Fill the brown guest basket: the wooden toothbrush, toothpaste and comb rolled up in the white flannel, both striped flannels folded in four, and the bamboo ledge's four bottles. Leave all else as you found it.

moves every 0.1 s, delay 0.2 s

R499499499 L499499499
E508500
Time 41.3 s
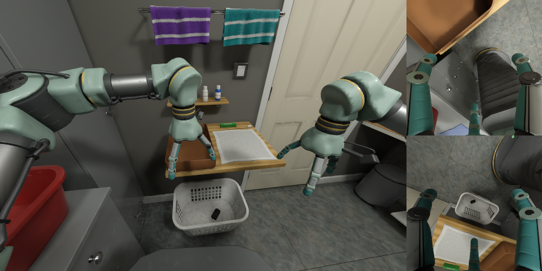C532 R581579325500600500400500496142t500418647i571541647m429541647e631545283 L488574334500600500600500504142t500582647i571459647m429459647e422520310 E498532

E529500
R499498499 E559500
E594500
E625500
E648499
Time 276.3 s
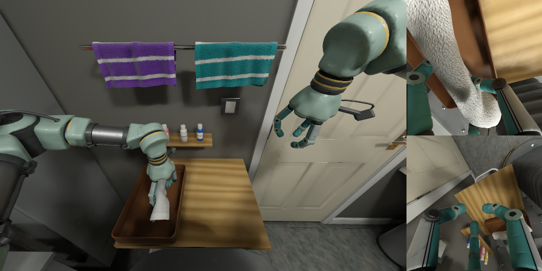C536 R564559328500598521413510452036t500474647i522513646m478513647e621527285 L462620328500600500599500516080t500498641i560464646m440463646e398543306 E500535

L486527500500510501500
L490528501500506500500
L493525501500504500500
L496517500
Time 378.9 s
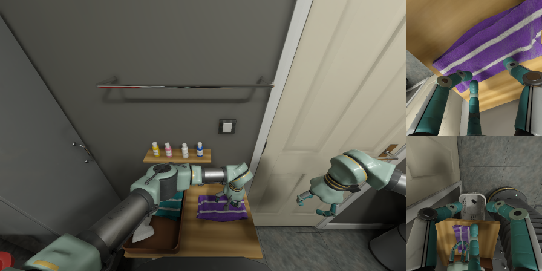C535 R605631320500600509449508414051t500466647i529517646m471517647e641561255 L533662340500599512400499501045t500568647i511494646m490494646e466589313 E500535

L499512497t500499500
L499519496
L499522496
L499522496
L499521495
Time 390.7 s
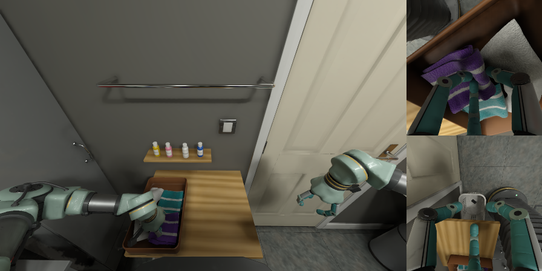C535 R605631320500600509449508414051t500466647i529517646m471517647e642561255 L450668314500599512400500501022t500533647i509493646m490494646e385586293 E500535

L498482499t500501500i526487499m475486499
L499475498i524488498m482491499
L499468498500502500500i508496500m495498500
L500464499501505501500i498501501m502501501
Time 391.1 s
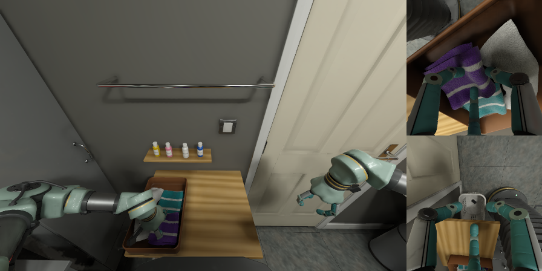C535 R605631320500600509449508414051t500466647i529517646m471517647e642561255 L449665313500599512400500501050t500532647i529484646m471483646e384585293 E500535

L501460503501509501500i494503501
L502457507502513502500e500468510
L503454512503516502500i497501500
L504451515503517503500
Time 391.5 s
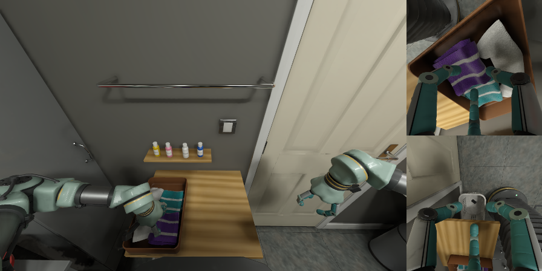C535 R605631320500600509449508414051t500466647i529517646m471517647e642561255 L450654314500599513400499506052t500533647i531483647m470483647e383579294 E500535

L505451518503517503500
L506453519502516503500
L505459518502513502500
L504467514501510501500
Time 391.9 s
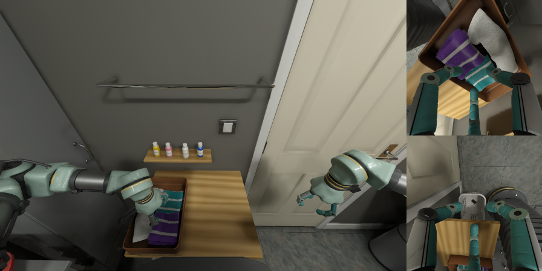C535 R605631320500600509449508414051t500466647i529517646m471517647e642561255 L451640319500599516403496524051t500533647i529483646m471483647e383568297 E500535

L502478509
hold
hold
hold
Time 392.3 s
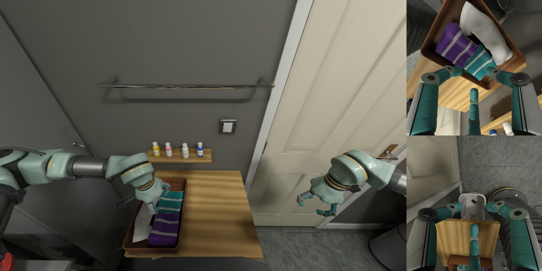C535 R605631320500600509449508414051t500466647i529517646m471517647e641561255 L452630323500598517406494534051t500533647i529483646m471483647e384561299 E500535

hold
L505494503501501501500t500497500i497502500m503502500
L511488508501502501500t500492498i492505498m509505497
Re499501503 L521480516502503501500t500497500i498501500m503502500e522485518
L528474522503504501500t500492498i490506497m510506497e529481522
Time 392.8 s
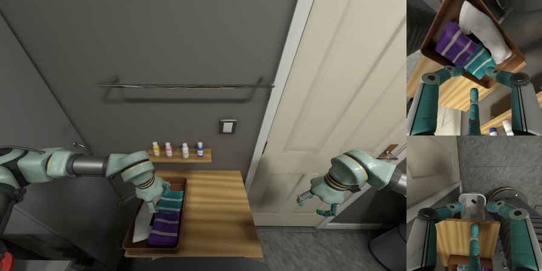C535 R605631320500600509449508414051t500466647i529517646m471517647e642561255 L453629324500598518406494534048t500532647i527484646m472484647e385560299 E500535

L533470527504504501500t500502501i502499501m498499501e532478523
Re499499504 L535469529504504501500
L536471531504504500500
L536473532504504500500
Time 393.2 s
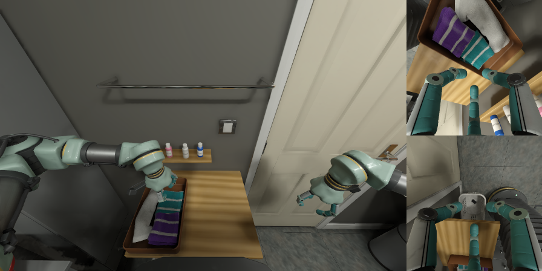C535 R605632320500600509449508414051t500466647i529517646m471517647e642562255 L460624330500598520408492537033t500526646i521488645m479488645e392555305 E500535

L536475533504504500500
L535479534504504501500
L537480535504505501500
L538481536504505501500
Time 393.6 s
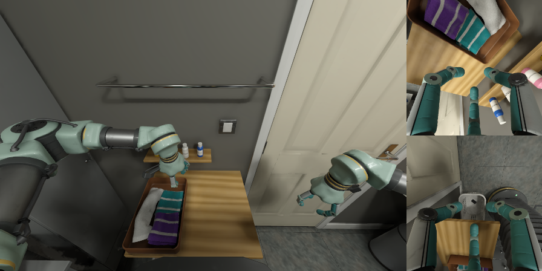C535 R605631320500600509449508414051t500466647i529517646m471517647e641561255 L472614341500597524409490541043t500530647i525486647m475485646e403549311 E500535

L539483537504505501500
L538485538504504501500
L534488540504504501500
L528491542504504501500
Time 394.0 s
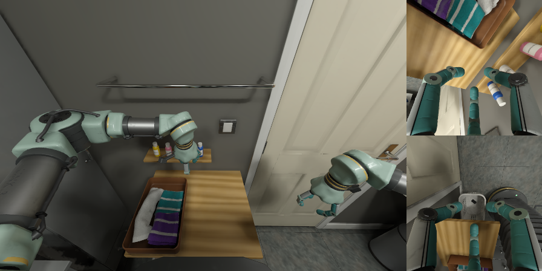C535 R605631320500600509449508414051t500466647i529517646m471517647e641561255 L483609351500596527411487545043t500530647i525485647m475485646e415545316 E500535

L520496543
L513499542
L507501536
L503501529
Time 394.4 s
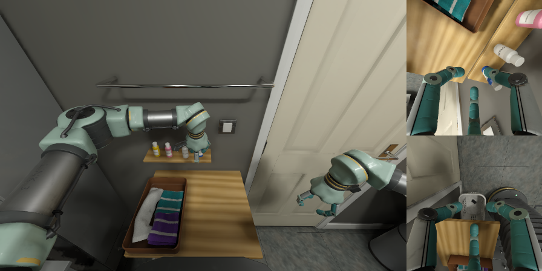C535 R605631320500600509449508414051t500466647i529517646m471517647e641561255 L493607366500595530414484548043t500530647i526485647m475485646e427544319 E500535

L501501518
hold
L499499502
hold
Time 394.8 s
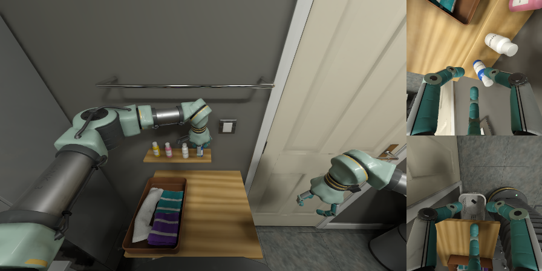C535 R605631320500600509449508414051t500466647i529517646m471517647e641561255 L494607375500595531414484548043t500530647i526485647m475485646e434546320 E500535

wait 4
L498498498
hold
hold
hold
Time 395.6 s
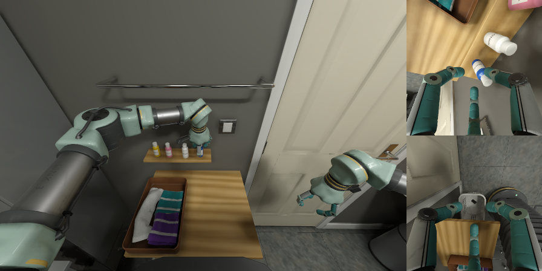C535 R605631320500600509449508414051t500466647i529517646m471517647e641561255 L495607376500595531414484548043t500530647i526485647m475485646e434546320 E500535

hold
L499499504
L499500509
L500501514
L500502515
L500502516
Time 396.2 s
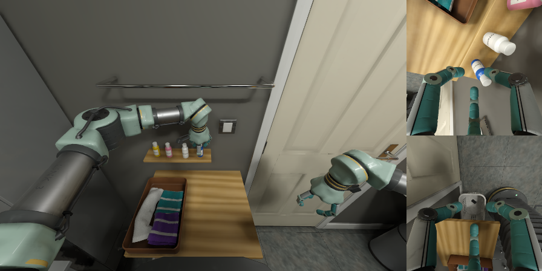C535 R605631320500600509449508414051t500466647i529517646m471517647e641561255 L494607376500595531414484548043t500530647i526485647m475485646e435546320 E500535

L499502516
L499502515
L499502514
L498501510
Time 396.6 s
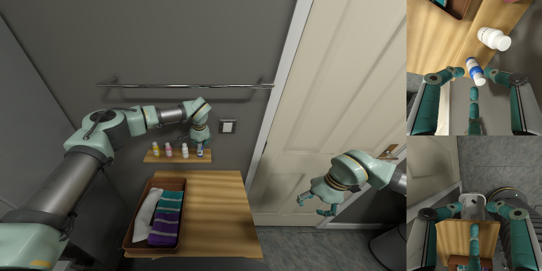C535 R605631320500600509449508414051t500466647i529517646m471517647e641561255 L495608382500595531414484548043t500530647i526485647m475485646e438548321 E500535

hold
hold
L499499499
hold
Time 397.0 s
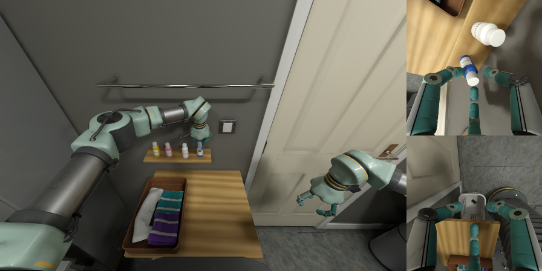C535 R605631320500600509449508414051t500466647i529517646m471517647e641561255 L495609386500595531414484548043t500530647i526485647m475485646e441549321 E500535

hold
Lt500495500i496502500m503502500
Lm504502500
Lt500494500i496502500m504502500
Lt500494500i496502500m504502500
Lt500495500i496502500m504502500
